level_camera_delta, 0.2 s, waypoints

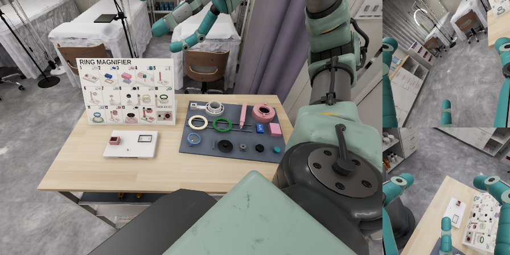R -48 99 314, -85 47 -22, -14 22 97, 94, tips 0 -60 147, 45 26 147, -45 26 147. L -516 303 -202, -41 9 91, 90 19 39, 142, tips 0 82 147, 71 -41 147, -71 -41 147. Base. Head -40 49. Camera 1424, 0 75 66, 100 0 0

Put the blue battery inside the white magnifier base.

R564539535503501481481t500509500i490494500m510494500 L500500500 B500500500
